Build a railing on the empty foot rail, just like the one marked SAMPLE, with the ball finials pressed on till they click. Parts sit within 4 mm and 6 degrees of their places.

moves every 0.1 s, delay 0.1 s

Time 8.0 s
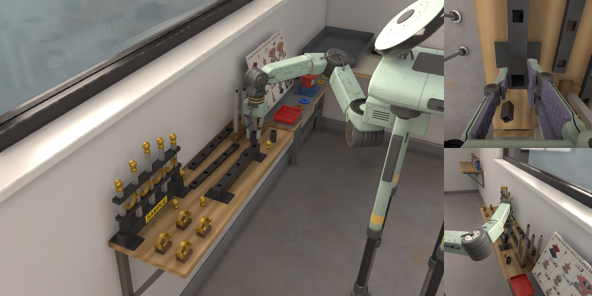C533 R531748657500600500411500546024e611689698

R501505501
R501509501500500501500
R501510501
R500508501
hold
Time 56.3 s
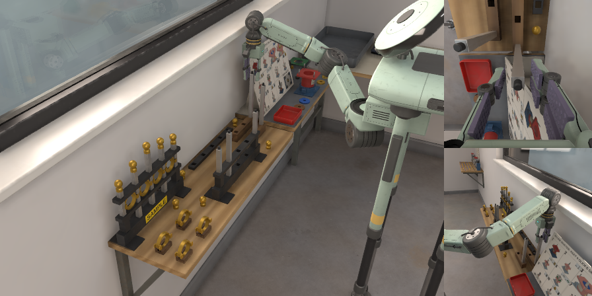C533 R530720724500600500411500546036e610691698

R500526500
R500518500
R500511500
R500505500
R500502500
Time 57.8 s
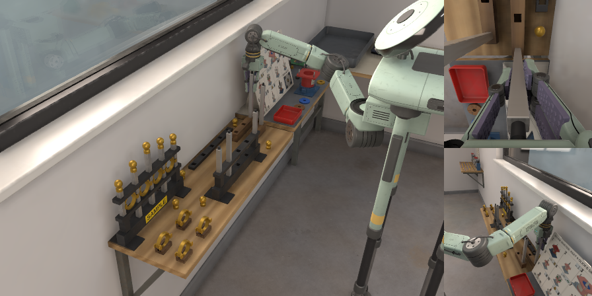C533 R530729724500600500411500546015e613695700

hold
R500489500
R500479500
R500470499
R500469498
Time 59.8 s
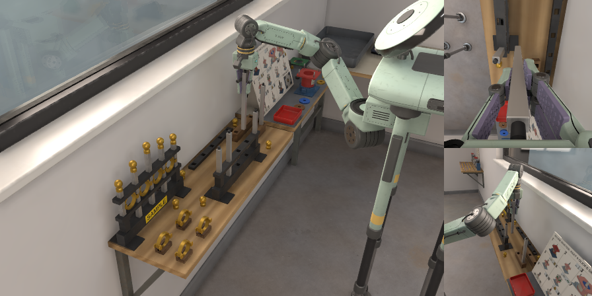C533 R519699656500600501411500546015e595672684

R489497444e473495483
R491500448e470503486
R492503451e473503485
R494505462
R496505475
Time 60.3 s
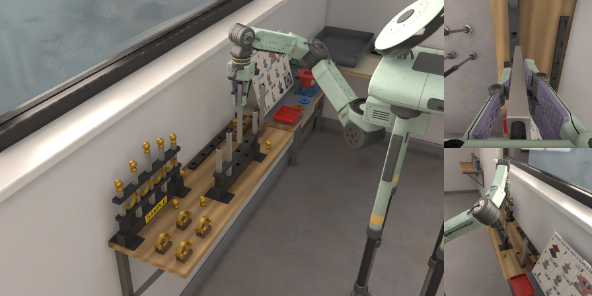C533 R514699628500600501411500546015e582671675

R498502489
R499501497
hold
R500500500
R500500500
R501504501
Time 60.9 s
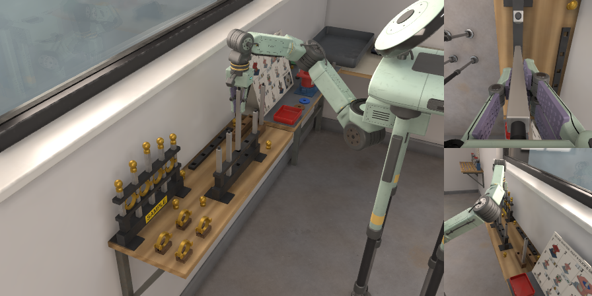C533 R513700624500600500411500546015e581671674

R501510501
R500515501
R500518501
R500525500
R500532500
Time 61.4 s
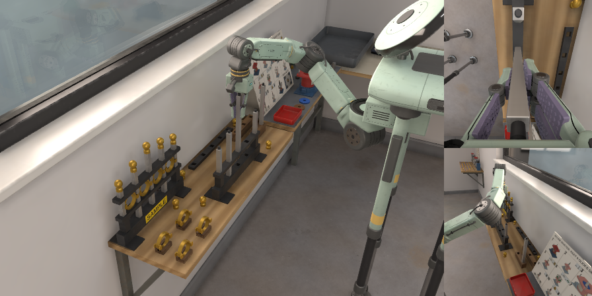C533 R514709624500600500411500546015e581675677

R500536500
R500535500
R500530500
R500524500
R500516500
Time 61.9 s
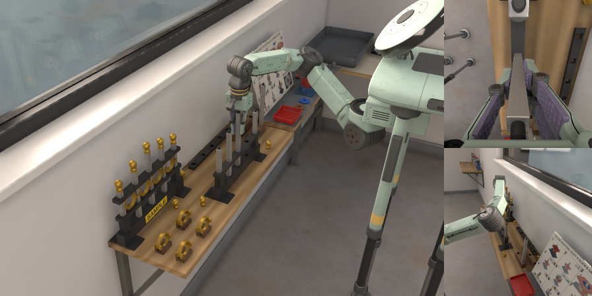C533 R513726624500600500411500546015e581682681

R500509500
R500504500
hold
hold
R500501500500500500517
hold
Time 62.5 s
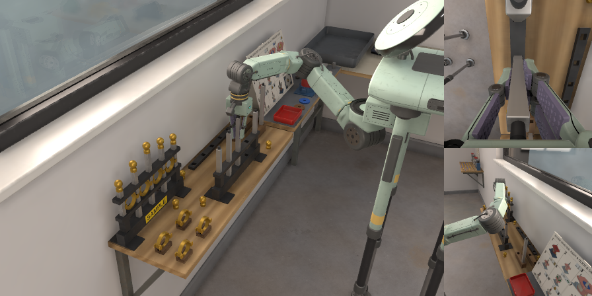C533 R513728624500600500411500546015e581683682

hold
hold
hold
hold
R500496500
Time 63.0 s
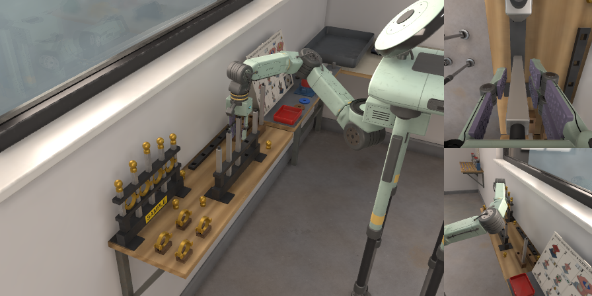C533 R513728624500600500411500546032e581683682

R501488501
R502482505
R505482512
R510484524
R515485537
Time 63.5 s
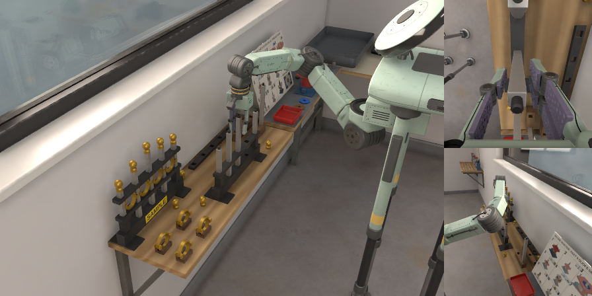C533 R515721627500600500411500546032e585681683

R517485545
R518484550
R516485550500500500504
R516486552
R516488553
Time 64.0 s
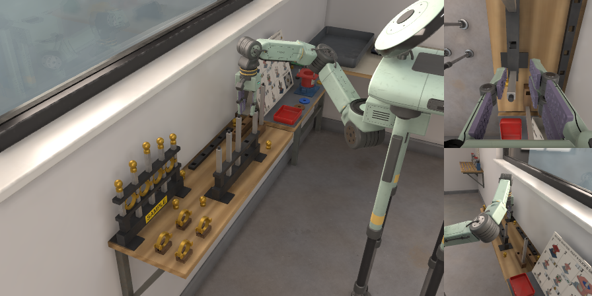C533 R524712655499600500411500546036e601682692

R516492552
R516494552
R516494553
R516495553e524496503
R517496554e526489499
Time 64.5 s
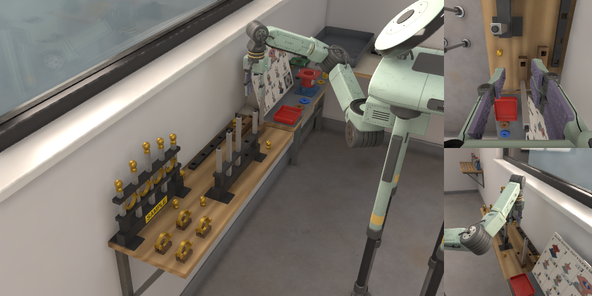C533 R532709680500600499411500546036e614685696

R518497552
R519498549501499500500
R517500540
R513501528
R507501515
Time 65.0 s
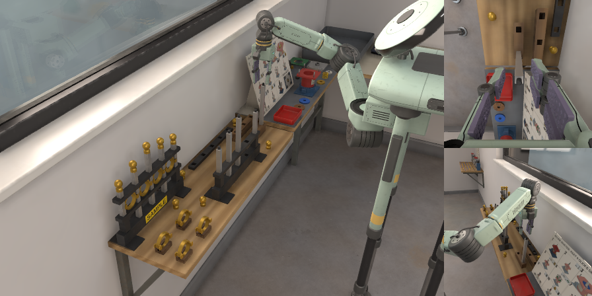C533 R540708705500600500411500545036e623685697

R502500506
hold
R500500500
hold
R500506500
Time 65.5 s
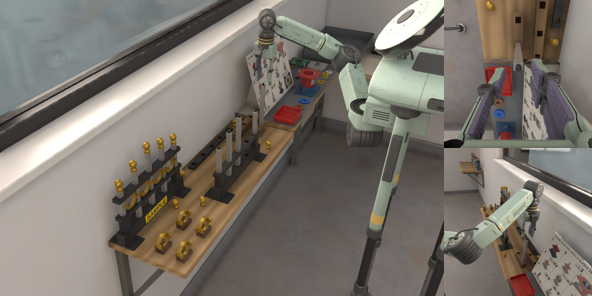C533 R542708707500600500411500545036e623685697

R499515499500501499500
R499525500
R499532500e509507503
R501534500e513502501
R501530500
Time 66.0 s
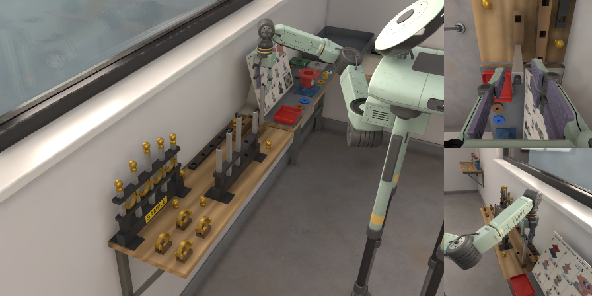C533 R541721707501600500411501546036e626688698

R500523500
R499517500
R500509500
hold
hold
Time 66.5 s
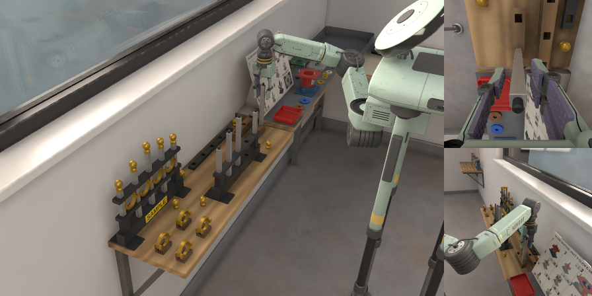C533 R541729707501600500411501546036e628691700

R500500500500500501464
hold
R500500500500500500500
hold
hold
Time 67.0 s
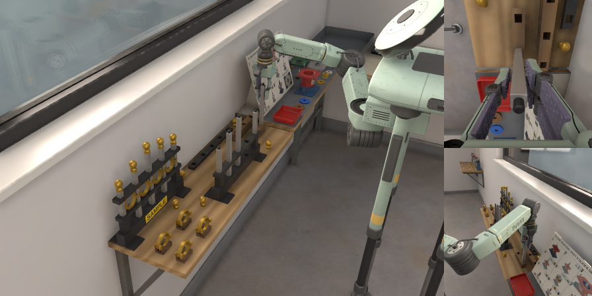C533 R541729707500600500411500546016e628691700

hold
hold
hold
hold
hold
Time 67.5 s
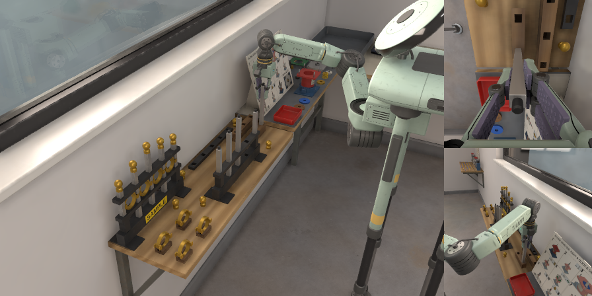C533 R541729707500600500411500546015e628691700

R500490500
R500480500
R500472500
R500468499
R497469494
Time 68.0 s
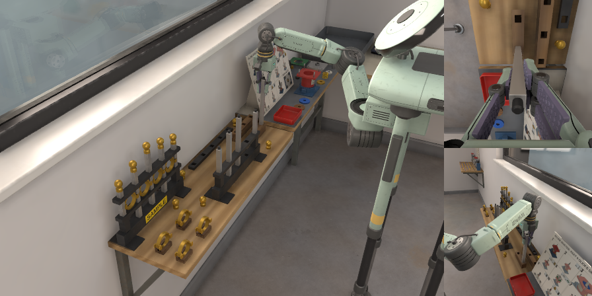C533 R541719707500600500411500546015e627686698

R494472487
R488476474
R483479462
R480483455
R479485454
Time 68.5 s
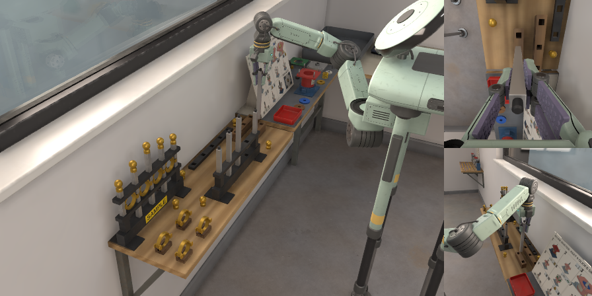C533 R535706692500600501411500546015e619678694

R479486454
R479488453
R480488451
R481489451
R485491451e473497490
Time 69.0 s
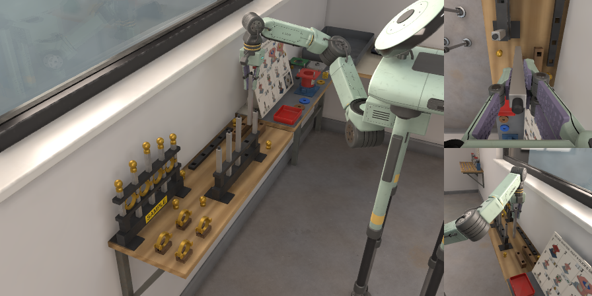C533 R524700667501600501411500546015e606671687

R488494450e474500491
R493499451
R498502455
R501503466e488502497
R501503478e487510502
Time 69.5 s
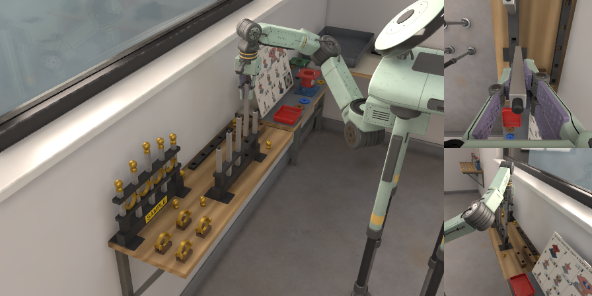C533 R522699642500600501411500546015e596670683

R501503490e491510503
Re496505501
hold
hold
R500505500
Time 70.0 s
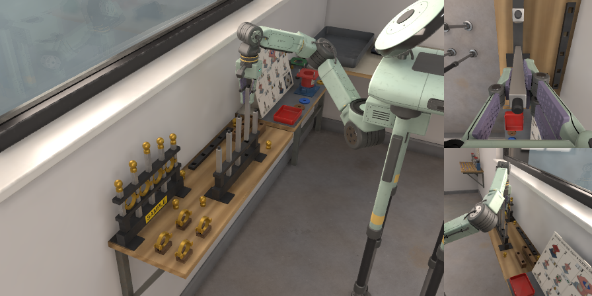C533 R522700641500600500411500546015e593673683

R500511500
R500515501
R500517501
R500525500
R500532500
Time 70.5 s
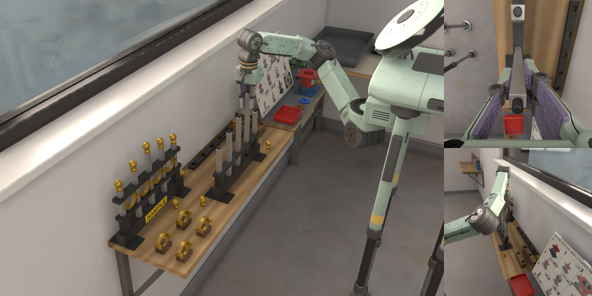C533 R522710641500600500411500546015e594677686

R500537500
R500536500
R500531500
R500524500
R500517500
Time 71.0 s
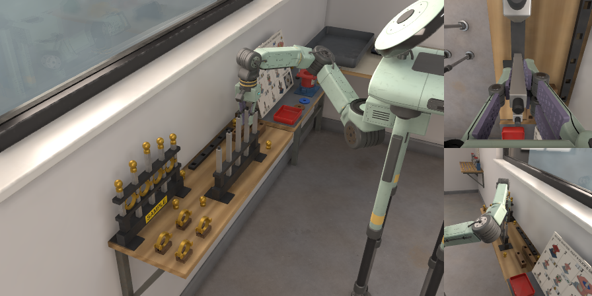C533 R522726641500600500411500546015e594685690

R500510500
R500505500
hold
R500501500
hold
R500501500500501500517
hold
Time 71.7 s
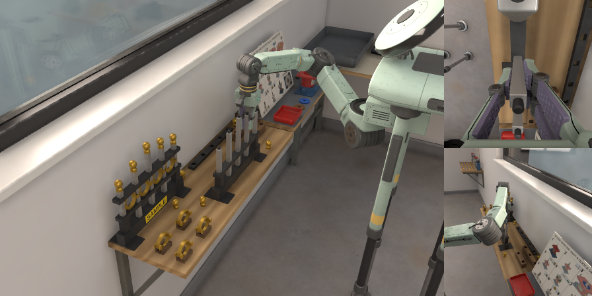C533 R522728641500600500411500546015e594686691

hold
hold
hold
hold
R500499500
R500492499
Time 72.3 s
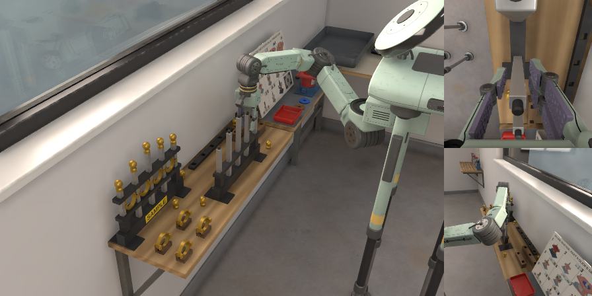C533 R522728641500600500411500546032e594686691

R499485497
R494480489
R489478480
R484477470
R481478464
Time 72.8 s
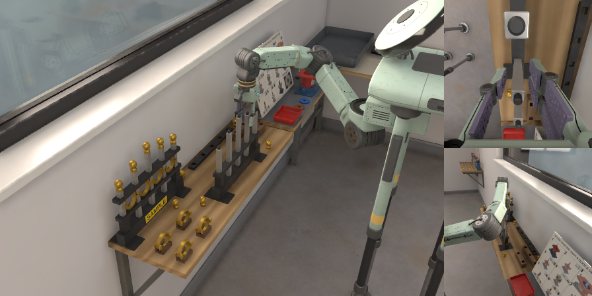C533 R518718633500600500411500546032e588680685

R480481461500499500500
R479483461
R477484458e465496469
R475485455e461502466
R473491454500499500500e464502463
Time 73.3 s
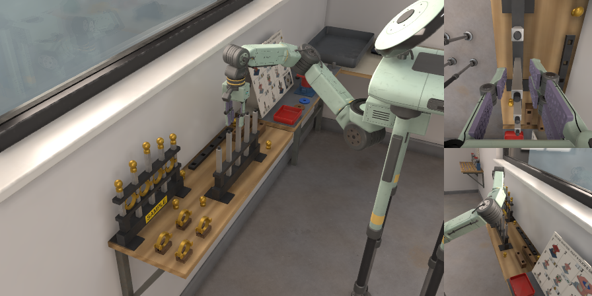C533 R508709613501600500411501546032e570676668

R472496454e467500459
R471504453500499501500
R470513454
R470521456
R471526459499499501500
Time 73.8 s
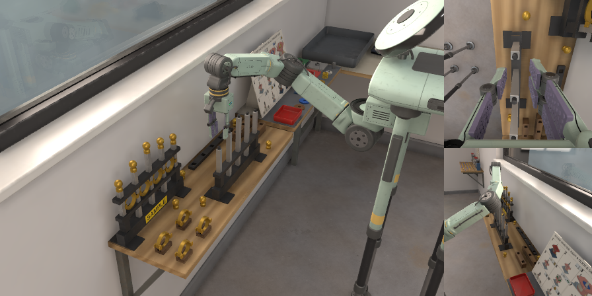C533 R492712587501600501410501545032e554678646

R472529461
R472531462
R472532463500499502500
R472533463
R472534464
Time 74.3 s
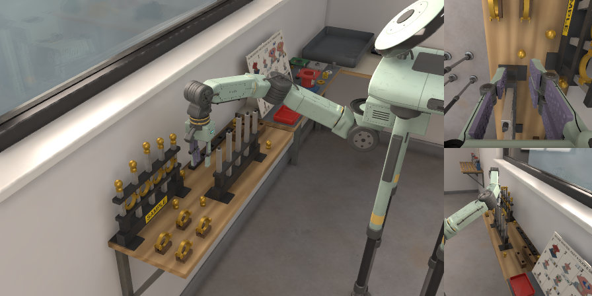C533 R477728566501600500410501543032e543688624

R473536464500499501500
R476538469
R480538474
R486532483
R491523491
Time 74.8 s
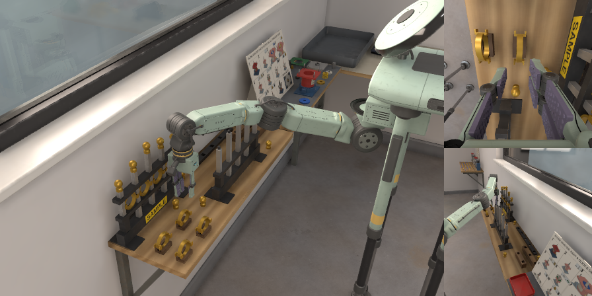C533 R467745552501600500409501542032e540700601

R496512497
hold
hold
R499500501
hold
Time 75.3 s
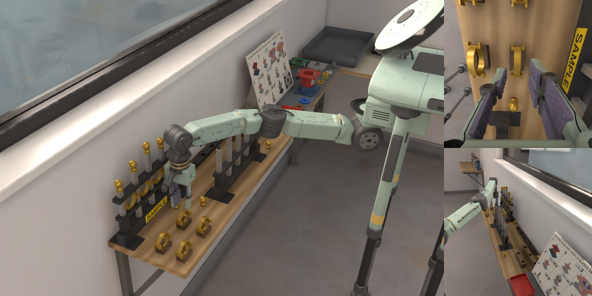C533 R466749550500600500409500542032e540701600

R500501500
R502507501500501500500
R502514502500503500500
R502518501
R501518500
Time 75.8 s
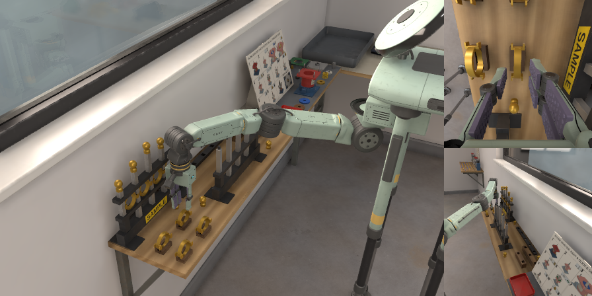C533 R466753550500600500410500544032e539703603

R500515500
R499510501
R500505500
hold
R500500500
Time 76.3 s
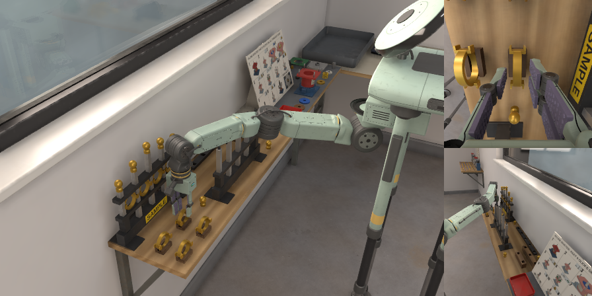C533 R466759550500600500411500545032e538705604

R500500500500500500468
hold
R500500500
hold
hold
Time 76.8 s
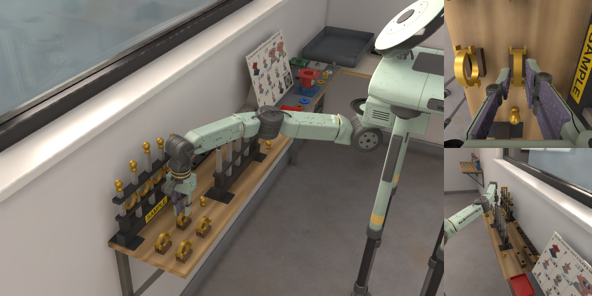C533 R466759550500600500411500545012e538705604

hold
hold
hold
hold
hold
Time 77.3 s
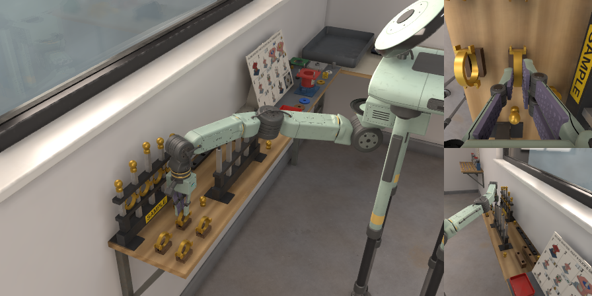C533 R466759550500600500411500545011e538705604

R500490500
R501478501
R504464505
R508456511
R513452519
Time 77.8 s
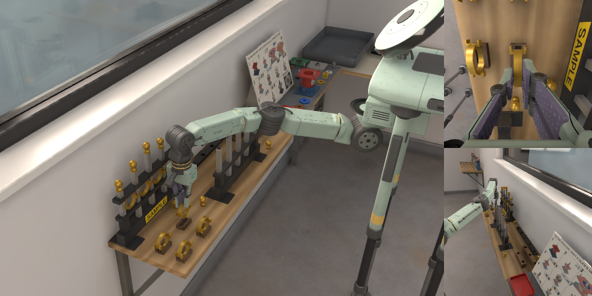C533 R469743554500600500411499545011e540698606

R517452524
R519454527
R521455528
R521457528500501499500
R522456530
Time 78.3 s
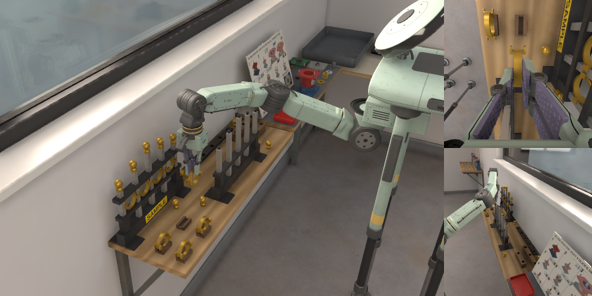C533 R478721567499600500411499545011e544685623

R523458530
R524460532
R526465536
R528473539
R529485542
